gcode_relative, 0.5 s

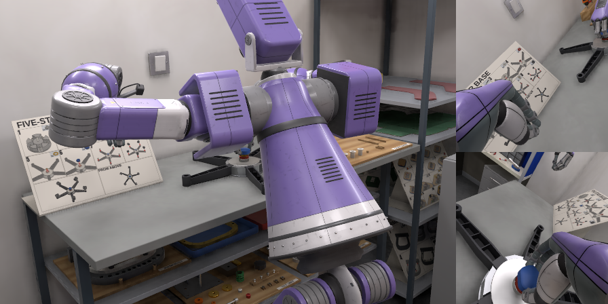R 544 -134 80, 0 1 -100, -11 99 1, 33, tips 12 23 124, 25 70 125, 6 72 125, -10 43 56. L 380 338 222, 0 0 -100, -97 24 0, 0, tips 14 -41 123, 22 -50 125, 4 -50 125, -13 -51 122. Base. Camera -950 630 582, 87 -41 -29, -44 -90 -4

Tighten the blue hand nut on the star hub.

T1 G91 G1 X0.6 Y-0.1 Z0.7 A0.0 B0.0 C0.6 S18.1
